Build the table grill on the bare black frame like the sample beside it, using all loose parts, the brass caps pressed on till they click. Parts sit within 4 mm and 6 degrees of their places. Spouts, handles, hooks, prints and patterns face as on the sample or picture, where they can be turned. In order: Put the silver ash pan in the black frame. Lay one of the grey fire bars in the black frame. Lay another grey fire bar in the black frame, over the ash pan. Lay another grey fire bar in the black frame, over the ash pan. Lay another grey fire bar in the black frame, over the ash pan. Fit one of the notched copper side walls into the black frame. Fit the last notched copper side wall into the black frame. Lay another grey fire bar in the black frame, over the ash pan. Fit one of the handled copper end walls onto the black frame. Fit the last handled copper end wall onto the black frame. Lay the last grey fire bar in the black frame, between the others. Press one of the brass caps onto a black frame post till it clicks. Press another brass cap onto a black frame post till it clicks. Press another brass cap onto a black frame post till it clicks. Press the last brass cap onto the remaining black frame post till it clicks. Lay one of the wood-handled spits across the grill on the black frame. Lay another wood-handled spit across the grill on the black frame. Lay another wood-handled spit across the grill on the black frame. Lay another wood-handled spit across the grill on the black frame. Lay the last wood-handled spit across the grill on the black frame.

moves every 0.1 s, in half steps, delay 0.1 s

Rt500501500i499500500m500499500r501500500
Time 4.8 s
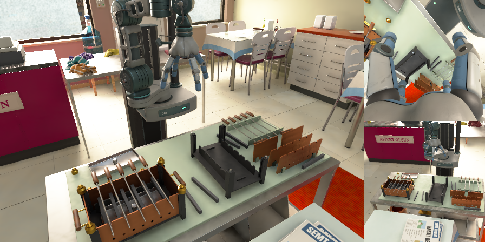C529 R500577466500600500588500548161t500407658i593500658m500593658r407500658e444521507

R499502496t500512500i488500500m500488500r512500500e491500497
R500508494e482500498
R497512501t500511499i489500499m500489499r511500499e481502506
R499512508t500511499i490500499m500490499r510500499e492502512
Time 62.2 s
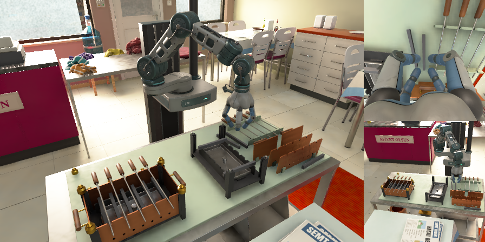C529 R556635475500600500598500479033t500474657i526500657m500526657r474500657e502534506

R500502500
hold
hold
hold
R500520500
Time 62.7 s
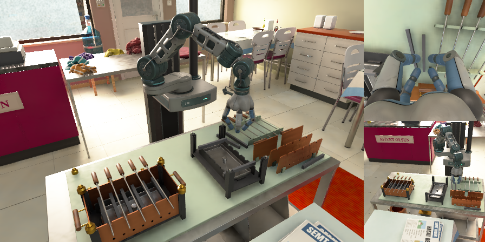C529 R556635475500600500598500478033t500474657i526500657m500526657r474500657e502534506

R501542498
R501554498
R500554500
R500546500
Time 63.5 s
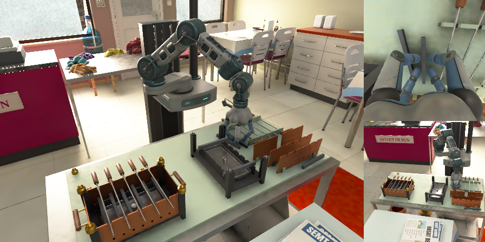C529 R556650475500600500598500478033t500474657i526500657m500526657r474500657e507540503

hold
Rt500505500i495500500m500496500r504500500
hold
Rt500505500i495500500m500496500r504500500
Rt500505500i495500500m500496500r504500500
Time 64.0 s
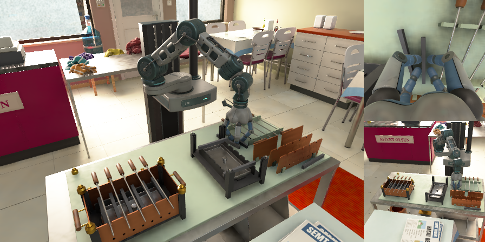C529 R556650475500600500598500478025t500479657i522500657m500523657r477500657e507540503

Rt500505500i495500500m500496500r504500500
Rt500505500i495500500m500496500r504500500
Rt500499500i499500500m500496500r504500500
Ri500500499m500496500r499500500
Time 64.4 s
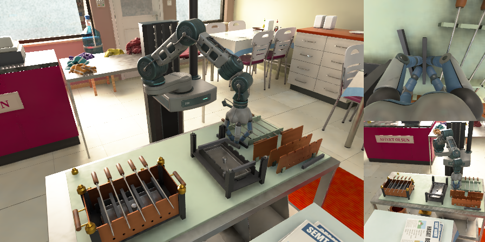C529 R556650475500600500598500478018t500482658i518500658m500519657r481500658e507540503

Rt500504498i495500497m500497498r503500498
Rt500511496i486500494m500490495r511500495
Rt500515493i480500490m500483490r519500490
Rt500515492i479500488m500481489r520500489
Ri479500489r518500490
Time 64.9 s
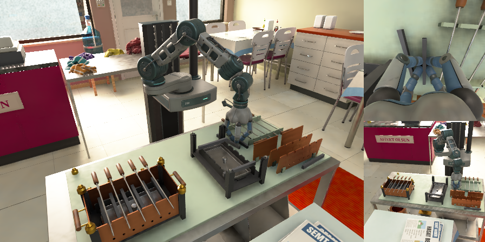C529 R556650475500600500598500478014t500484657i516500657m500516656r484500656e507540503

Rt500514493
hold
hold
R500480500
R498456499500498500500e481484512
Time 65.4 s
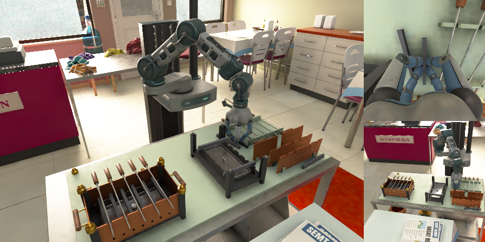C529 R556649475500600500598500478013t500484657i516500657m500516656r484500656e507539503

R496420494500492500500e466470518
R488392485500482500500
R477384469500464500500
R465392454500446500500
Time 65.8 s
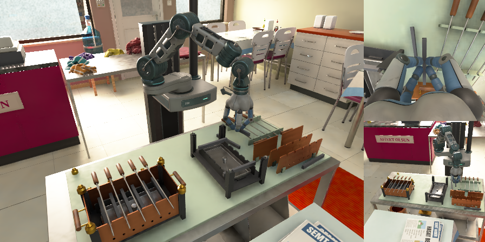C529 R554628471500600500600500493013t500484657i516500657m500516656r484500656e499532506

R457418442500432500500
R452444437500426500500
R452464437499426502500
R452478437499426502500
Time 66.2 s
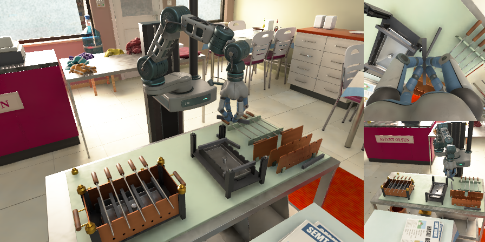C529 R544615458500600500590500544013t500484657i516500657m500516656r484500656e491528504

R452488439499424502500
R452494437500424500500e483514475
R455500442500428500500
R459506448500436500500
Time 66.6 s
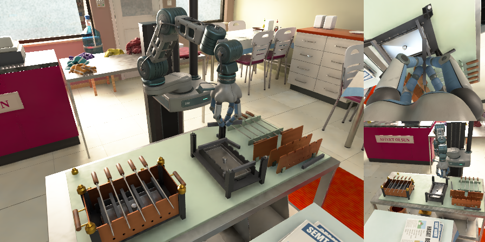C529 R534613445500600500554499584013t500484657i516500657m500516656r484500656e488530498

R473520463497454501500
R485530478497474501500i479499488m501482490r517499491
R493522491500488500500
R497510497i479499488m501482490r517499491
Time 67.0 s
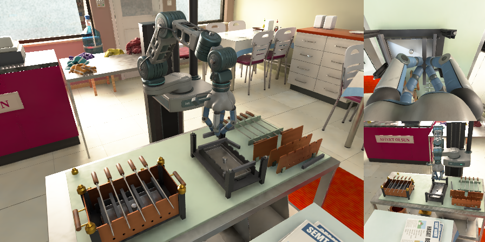C529 R529618440500600500532500595013t500484657i516500657m500516656r484500656e488532494

R500502500498500499500i479499488m501482490r517499491
Ri479499488m501482490r517499491
Ri479499488m501482490r517499491
Ri479499488m501482490r517499491
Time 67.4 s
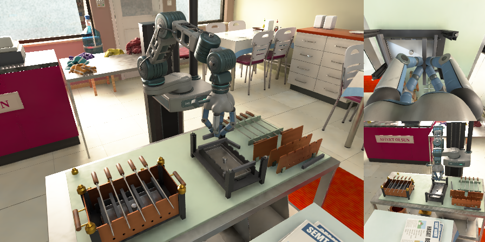C529 R529619439500600500532500595013t500484657i516500657m500516656r484500656e488532495

R500500500i479499488m501482490r517499491
R500514500i479498488m501482490r517498491
R500530500i479498488m501482490r517498491
R499550502i479498488m501482490r517498491
R499564502i479498488m501482490r517498491
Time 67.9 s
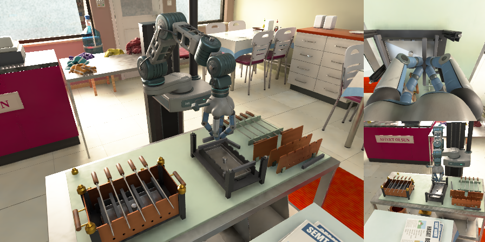C529 R529627440500600500532500595013t500484657i516500657m500516656r484500656e489534493

R500556500i479498488m501482490r517498491
R500540500i479498488m501482490r517498491e505520491
R500524500i479498488m501482490r517498491e505516493
R499518502500500500500i479498488m501482490r517498491e504508495
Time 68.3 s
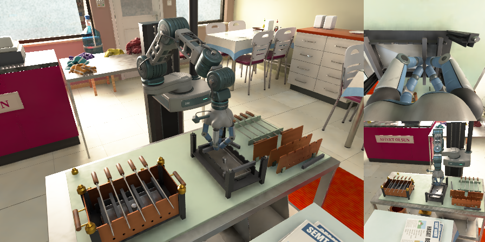C529 R529635440500600500532500595013t500484657i516500657m500516656r484500656e490538491

R502510501i479498488m501482490r517498491e500508500
Ri479498488m501482490r517498491e499502502
Ri479498488m501482490r517498491
Ri479498488m501482490r517498491
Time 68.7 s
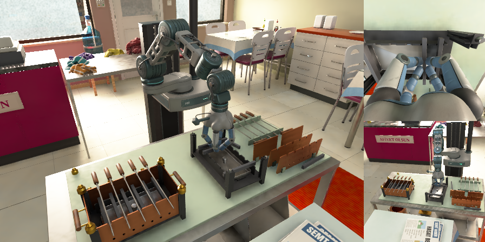C529 R529636440500600500532500595013t500484657i516500657m500516656r484500656e491538491

R498502499t500510495i484498492m501486493r513498494
Rt500503499i495499498m500495498r504499498
Rt500499500i501500500m500501500r499500500
Rt500497500i503500500m500503500r497500500
R500502500t500495500i505500500m500505500r495500500
hold
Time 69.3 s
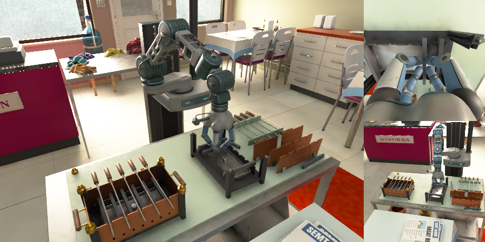C529 R529636440500600500532500595019t500481657i519500658m500519657r481500657e490538491

hold
Rt500498500i502500500m500501500r499500500
R500496500i502500500
R500482500m500501501r499500501
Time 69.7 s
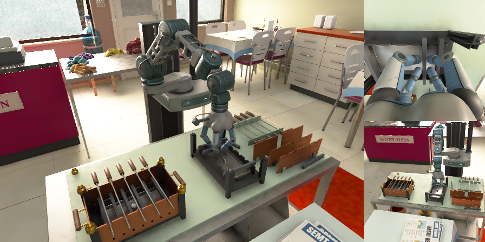C529 R529636440500600500532500595026t500477657i522500658m500522657r478500657e490538491

R501462504500504500500
R508430513500516500500
R516408527499530502500m500501500
R527414545497548501500
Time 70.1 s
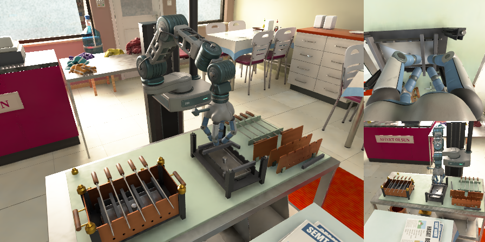C529 R531622442500600499543501590027t500477657i523500658m500523658r477500658e489532496

R533436558497562503500
R535460563499570504500
R537480564499572502500e507492534
R535498563497572501500
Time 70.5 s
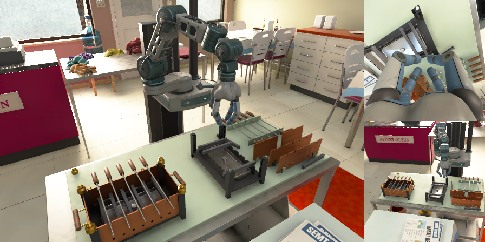C529 R539612457497600498585504553028t500477657i523500658m500524657r477500658e489527505

R533510564496572501500
R535528563496572501500
R532548560496568501500
R524572547498556499500
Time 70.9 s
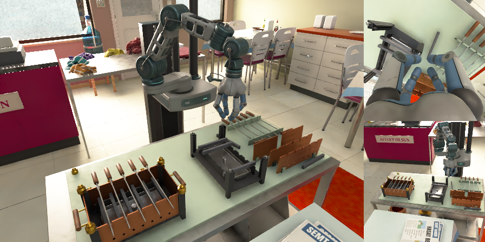C529 R545618469495600496599505510028t500477657i523500658m500524657r477500658e493527510

R515588531498540499500e527530501
R505578515498522499500
R501554504500510500500
R498528499
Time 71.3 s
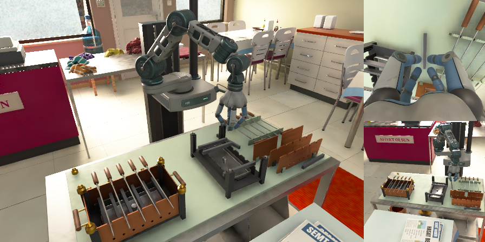C529 R547634473494600496599505490028t500477657i523500658m500524657r477500658e498533509

R499512497501500498500
hold
R500500500
hold
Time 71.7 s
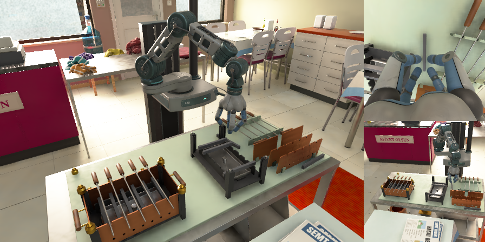C529 R547636473495600496599505490028t500477657i523500658m500524657r477500658e498533509

hold
R497514501
R497532501
R496552499
R497560497
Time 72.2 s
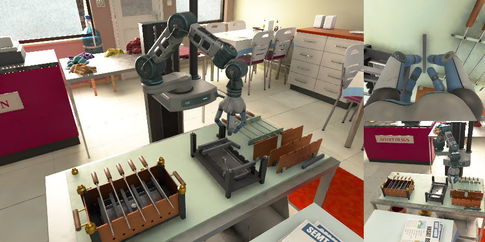C529 R547640473495600496599505490028t500477657i523500658m500524657r477500658e500535507

R496552499
R498534499
R498516499
hold
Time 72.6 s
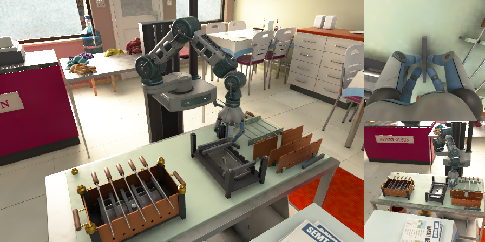C529 R546650473495600496599505490028t500477657i523500658m500524657r477500658e503539505

hold
Rt500505500i495500500m500495500r505500500
hold
Rt500505500i495500500m500495500r505500500
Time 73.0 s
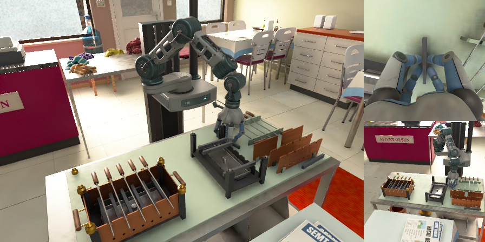C529 R546650473495600496599505490021t500480658i521500658m500520657r480500658e503539505

Rt500505500i495500500m500495500r505500500
Rt500501500i499500500m500500499r506500500
Rt500503498i494500497m500495497r505500497
Rt500508495i486500493m500487493r512500493
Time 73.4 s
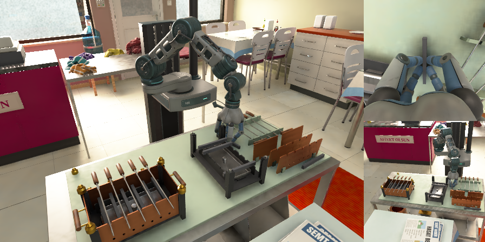C529 R546650473495600496599505490018t500482658i519500658m500519657r483500658e503539505

Rt500513493i479500488m500479489r519500488
Rt500513493i479500488m500479489r519500489
Rt500512494i480500489
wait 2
R502478501
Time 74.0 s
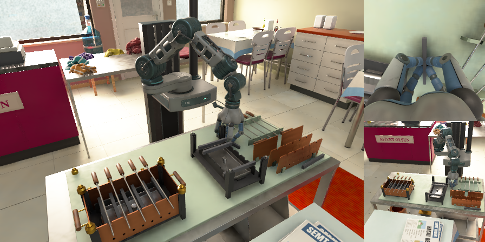C529 R546650473495600496599505490013t500484656i517500657m500517656r484500657e503539505

R503454503e485484514
R505418504e473472522
R504390501500498500500
R501378485502484501500
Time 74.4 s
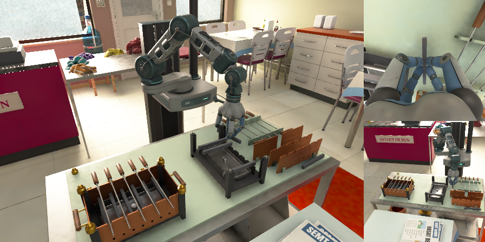C529 R547637473495600496599504490013t500484656i517500657m500517656r484500657e498532509

R495388466504466501500
R484424443504446501500
R477462426504430499500
R474488417506424500500
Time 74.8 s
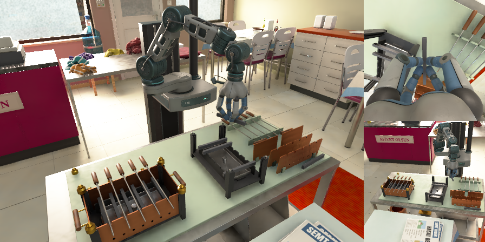C529 R545618464496600496598504520013t500484656i517500657m500517656r484500657e493528506

R472498416504424499500e499518455
R472500418503424499500e498522457
R472500418503424499500e499520455
R475500421503428499500e499522455
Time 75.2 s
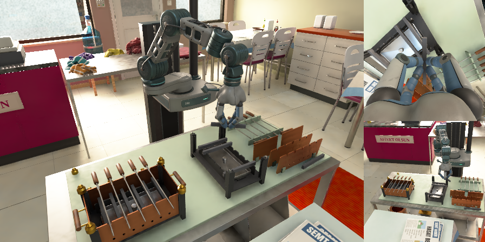C529 R539617447498600499571502570013t500484656i517500657m500517656r484500657e492532496

R478502429501434498500
R480502448501452498500
R488506466501468498500
R497506484
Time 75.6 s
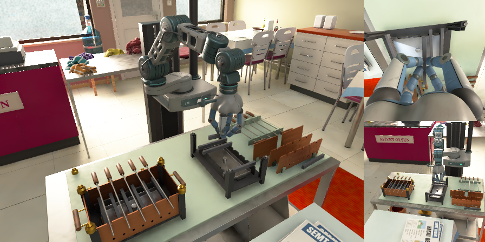C529 R534617433500600500536500593013t500484656i517500657m500517656r484500657e492536489

R499504496498496499500
hold
hold
hold
